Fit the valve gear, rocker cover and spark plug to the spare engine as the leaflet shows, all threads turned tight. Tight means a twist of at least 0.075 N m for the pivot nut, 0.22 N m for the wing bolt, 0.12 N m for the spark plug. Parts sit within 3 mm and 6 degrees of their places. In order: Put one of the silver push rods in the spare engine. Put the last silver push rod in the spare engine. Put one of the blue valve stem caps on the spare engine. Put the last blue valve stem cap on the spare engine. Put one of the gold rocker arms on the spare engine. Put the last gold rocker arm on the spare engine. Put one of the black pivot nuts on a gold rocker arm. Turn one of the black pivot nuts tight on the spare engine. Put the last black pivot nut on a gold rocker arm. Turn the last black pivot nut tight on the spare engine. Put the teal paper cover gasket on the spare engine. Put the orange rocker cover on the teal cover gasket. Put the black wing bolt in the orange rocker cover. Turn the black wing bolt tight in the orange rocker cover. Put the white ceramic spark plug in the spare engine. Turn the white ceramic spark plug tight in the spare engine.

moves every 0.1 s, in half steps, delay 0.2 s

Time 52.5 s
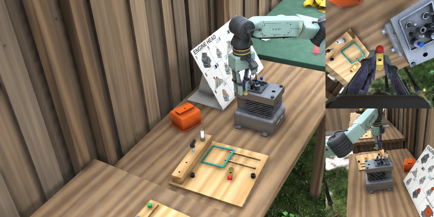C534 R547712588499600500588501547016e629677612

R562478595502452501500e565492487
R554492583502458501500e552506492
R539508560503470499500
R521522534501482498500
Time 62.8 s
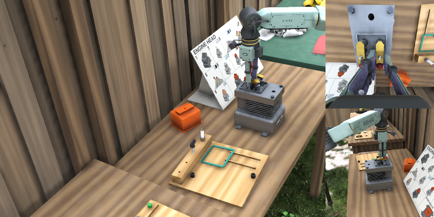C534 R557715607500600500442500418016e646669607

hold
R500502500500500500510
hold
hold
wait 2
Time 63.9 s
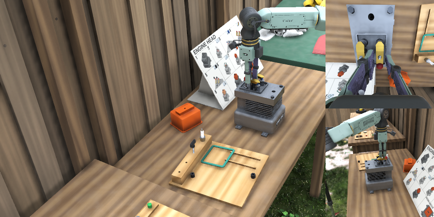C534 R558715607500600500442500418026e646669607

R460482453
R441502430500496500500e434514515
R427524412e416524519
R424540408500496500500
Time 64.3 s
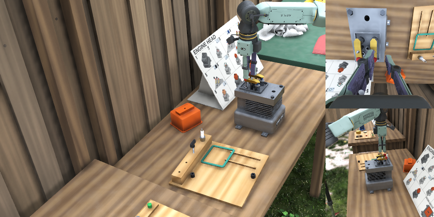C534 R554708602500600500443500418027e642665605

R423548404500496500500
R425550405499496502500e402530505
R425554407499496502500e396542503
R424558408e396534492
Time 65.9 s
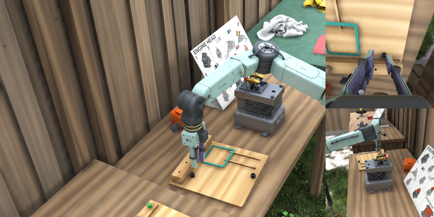C534 R495750530501600500452500412026e565685586

R499500502
hold
R499502502500500500496
R499514502
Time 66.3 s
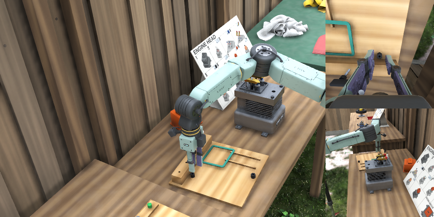C534 R493752528500600500452500412026e564685584

R499530502
R500540500
R500540500
R499530502
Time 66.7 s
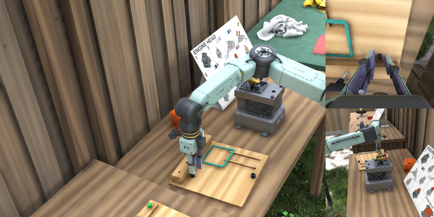C534 R493756528500600500452500412023e563687585

R499518502
hold
R500502500
hold
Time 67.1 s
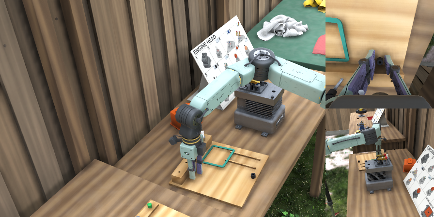C534 R493761528500600500452500412022e563690585

hold
R500500500500500500477
hold
hold
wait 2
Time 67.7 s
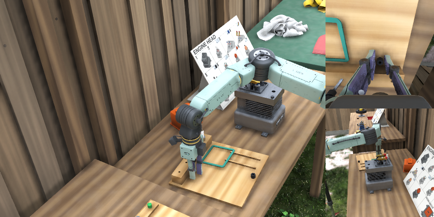C534 R493761529500600500452500412018e563690585

hold
R503494503500498500500
R508482507500492500500
R521468517500478500500
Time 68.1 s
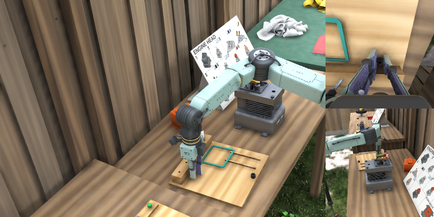C534 R493761529500600500452500412014e563690585

R540456530500460500500
R558446548500444500500
R572436562500428500500e576482559
R578432571501420498500
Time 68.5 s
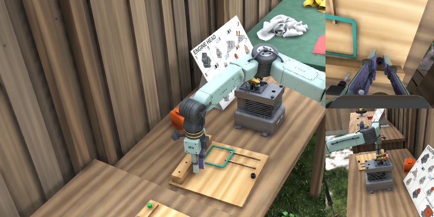C534 R497756532500600500466500406014e567687589

R580434576501416498500
R581434579501414498500
R580434580501412498500
R576436581501414496500
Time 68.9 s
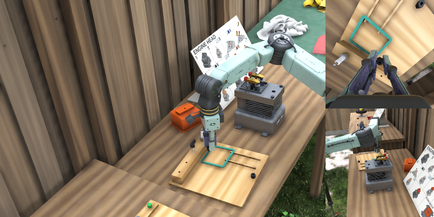C534 R513742546499600500519500402014e585683601

R575436585501412496500
R573440588501412498500e596492524
R572440592501410498500e604474514
R571440594501410498500e600472507
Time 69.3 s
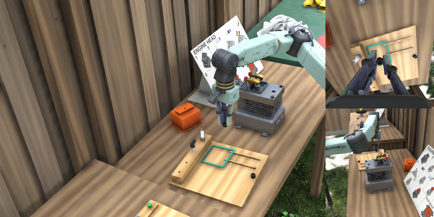C534 R529728563499600500573501432014e605683610

R568442595501408498500e596474501
R566446596501410498500e587480497
R564448602501406498500e583478491
R561454603501408498500e574476486
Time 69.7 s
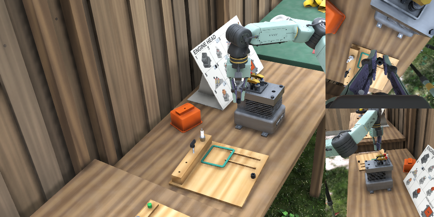C534 R543716581499600500599501489014e626678612

R559460602501408498500e566480485
R551472595502416501500e554492489
R542488580502428501500e538504495
R529506558503448499500e528498494
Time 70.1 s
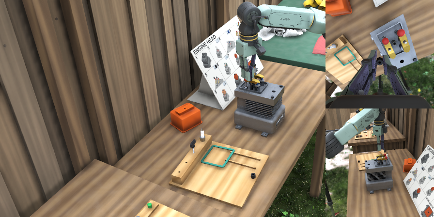C534 R556706603500600499585501552014e642674609

R517520534501470498500e519496495
R505520515502486501500e510500497
hold
hold
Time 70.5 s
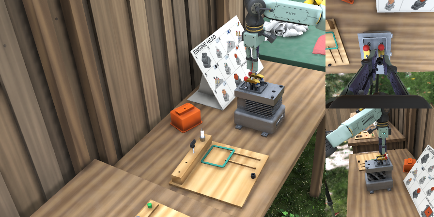C534 R563707615500600500560500580014e648674608

R500500500
hold
R500502500
R501506498
R501510498
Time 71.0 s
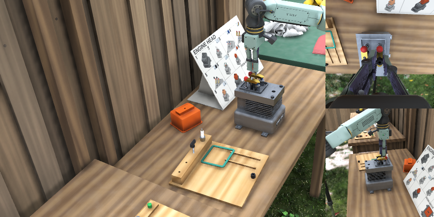C534 R563708616499600500558500582014e649675608

R500510500
R500508500
R500506500
hold
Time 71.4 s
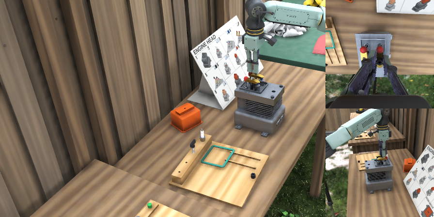C534 R563710616499600500558500582014e650675608

hold
R501502503498524499500
R503502503498552499500
R505502504500582500500
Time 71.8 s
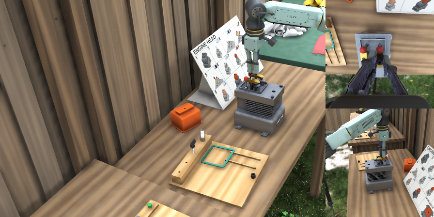C534 R563710616500600500559500581014e650676608

R507502503500604500500
R507502503500614500500e514454475
R508502501501620498500e510472485
R509502499501618498500e507488492
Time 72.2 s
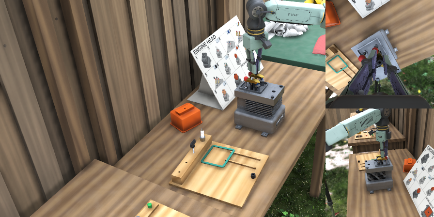C534 R565710617499600500595501531014e652671606

R508502497498618499500e507502498
R508502497498618499500e507502498
R507502494500618500500e505500498
R505502493500616500500e504504501
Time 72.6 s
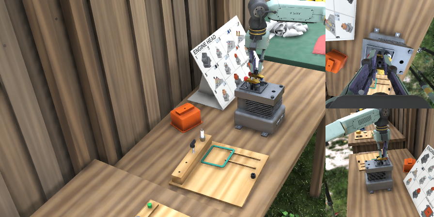C534 R566710616499600500586500449014e654667604

R503502493500616500500e503498499
R501502492498618499500e502502501
R499502491498616499500e501498498
R498502493498618499500e497500501
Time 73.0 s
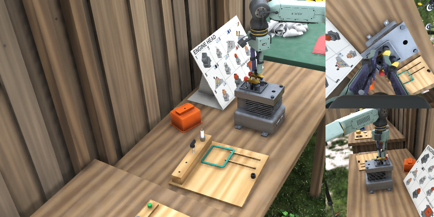C534 R567710615500600500521500402014e655667603

R497502492500620500500e496508505
R494502493500618500500e497504503
R493502495500620500500e495502502
R493502497500618500500e493498502
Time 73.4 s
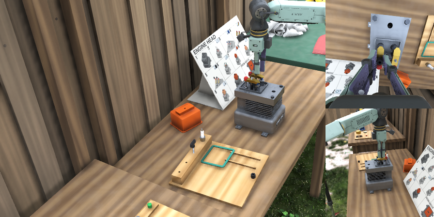C534 R567710614500600500440500420014e655667603

R493502497500618500500e493498502
R492502499499618502500e492504503
R491502501499618502500e494498500
R492502503500620500500e492502503
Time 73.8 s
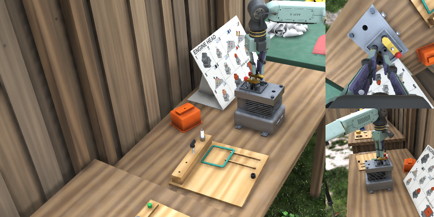C534 R565710613500600500400500490014e654667603

R492502503500618500500e493498502
R493502506500618500500e494502504
R495502507499614502500e498488495
R497502507500596500500
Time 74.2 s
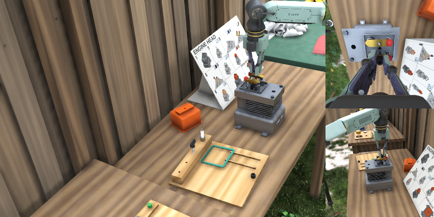C534 R564710613500600500427500568014e652667604

R498502506500570500500
R499502504500540500500
hold
hold
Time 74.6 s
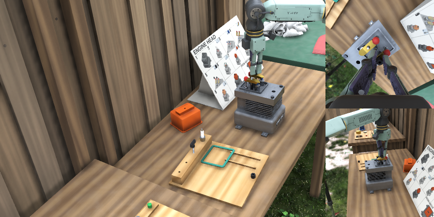C534 R563710614500600500480500598014e651663602

hold
R500502500500498500510
R500502500500498500506
hold
hold
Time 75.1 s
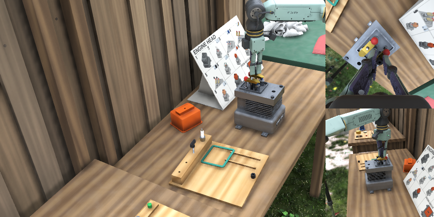C534 R563710614500600500482500598015e652662601

R500498500500486500500
R503498499500462500500
R507500498500432500500
R509500499500402500500e504546523
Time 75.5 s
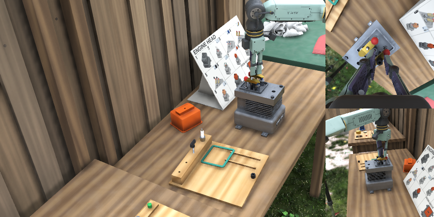C534 R563711614500600500479500598020e652662602

R507500503500386500500
R505500504500378500500
R503500503500378500500
R502500501500378500500e496522509
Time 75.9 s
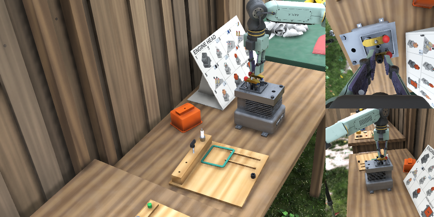C534 R565710614500600500425500567020e652670606

R500500500500380500500e499508504
R501500498500378500500e501496498
R500500500500380500500e500502500
R500502500502378501500e501498498
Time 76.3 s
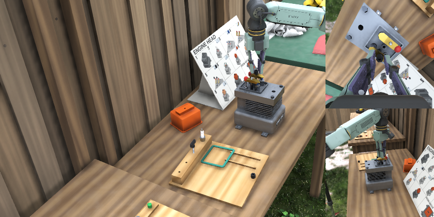C534 R565710615500600500401500486020e651676608

R500500500500378500500e501496498
R500500500500380500500e500498500
R500500500500378500500e502502501
R500500500500380500500e499504502
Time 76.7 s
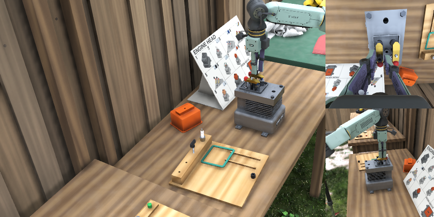C534 R565710615500600500446500416020e651675608

R500500500500376500500e503494497
R500500500500378500500e499504502
R500500500500380500500e503500499
R500500500500380500500e499504502
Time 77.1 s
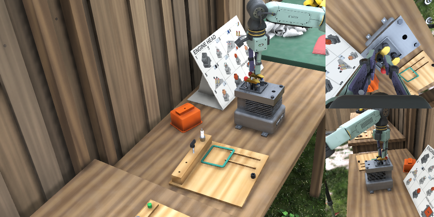C534 R565710615500600500531500405020e651675608

R500500500500378500500e503494497
R501500498500378500500e499504502
R501500498500378500500e503498499
R501500498500378500500e499508504
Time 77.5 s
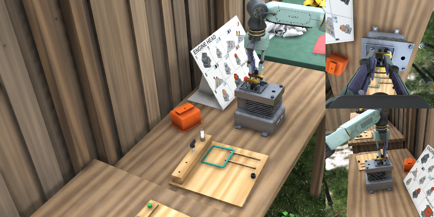C534 R565710615500600500592500461020e651676608

R502500501500388500500e503494497
R500500500500412500500
R502500501500442500500
hold
